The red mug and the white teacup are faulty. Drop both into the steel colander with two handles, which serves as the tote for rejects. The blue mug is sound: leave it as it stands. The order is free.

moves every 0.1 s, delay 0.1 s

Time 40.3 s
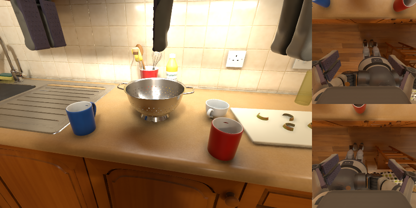C527 R543504278500600500598500482120e587480240 L483504292500600500598500483120e428479272

hold
R506502501 L504503503501500500500
R515505503500501500500 L511508507502501499500
R528510506 L522515513504502499500
R539513509500502500500 L531521518506502499500
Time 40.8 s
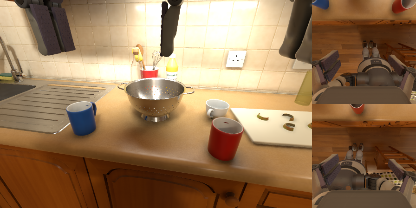C527 R547505279500600500598500482120e589481240 L486506294501600502598499482120e429480273

R546515510500502500500e524514490 L536525522507503498500
R550517511500503500500e523513486 L538527523508503497500
R550517511500503499500 L539528524508503497500
R549516510500503499500 L540527524509503497500e524507512
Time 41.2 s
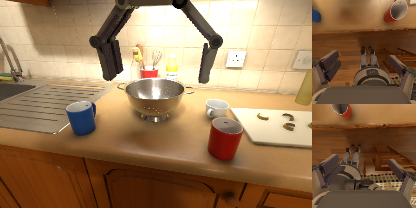C527 R565512284499600500598501478120e599487236 L500516303503599511598500478120e437481277

R542514509e515513493 L540528524508503497500
R532511507e509507494 L540528524508503497500
R519505504501501499500e504502495 L539527524509503497500
R509502501e502501498 L539527524509504496500
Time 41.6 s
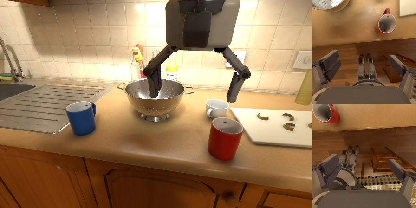C527 R581517287499600499597501476120e605492233 L516528313506598521596500474120e448484282

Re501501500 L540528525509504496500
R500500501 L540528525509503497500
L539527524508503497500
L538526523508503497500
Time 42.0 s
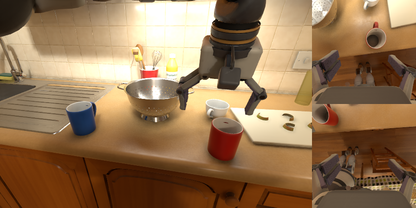C527 R582518287500600500597500476120e606493233 L534540324510594532595500469120e464491286

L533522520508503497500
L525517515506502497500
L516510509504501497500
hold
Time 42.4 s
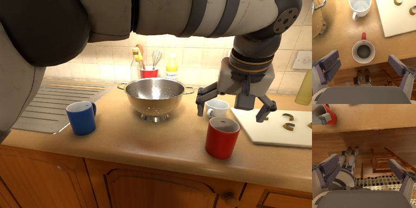C527 R582518287500600500597500476120e606493233 L544547330513591538594500466120e472496286

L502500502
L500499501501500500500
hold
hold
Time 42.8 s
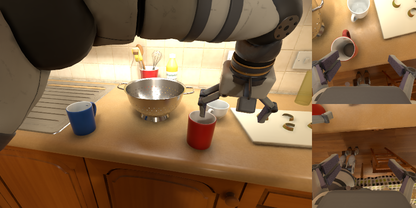C527 R582518287500600500597500476120e606493233 L545548331514591540594500466120e473497286

hold
L491501506
L482503514e482502510
L473508522
L471516526
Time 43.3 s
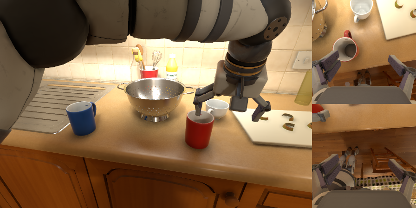C527 R582518287500600500597500476120e606493233 L540549335514591540594500466120e467497290

L481526521
L494532513
L502530506
L502522504
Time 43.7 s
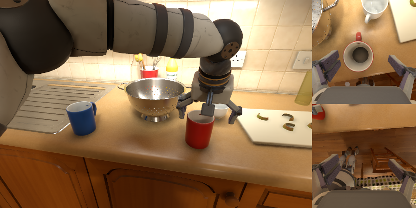C527 R582518287500600500597500476120e606493233 L534559342514591539594500466120e464501294

L501511502
L500504501
L500501500
hold
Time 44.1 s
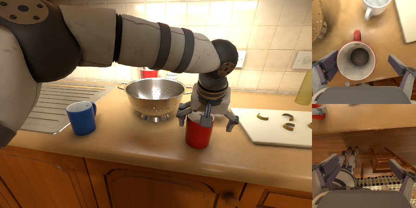C527 R582518287500600500597500476120e606493233 L535564343514591540594500466120e465502294

hold
L494500505e494503504
L490499509
L491500508
hold
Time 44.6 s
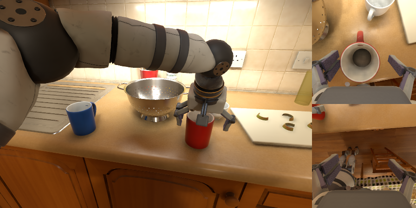C527 R582518287500600500597500476120e606493233 L532564345514591540594500466120e463503295

hold
hold
hold
L500500500500500500460
L500500500500500500460
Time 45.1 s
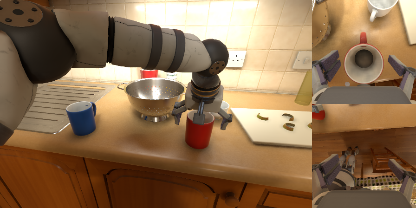C527 R582518287500600500597500476120e606493233 L531564346514591540594500466120e462503295

L500500500500500500460
hold
L500500500500500500460
L500500500500500500460
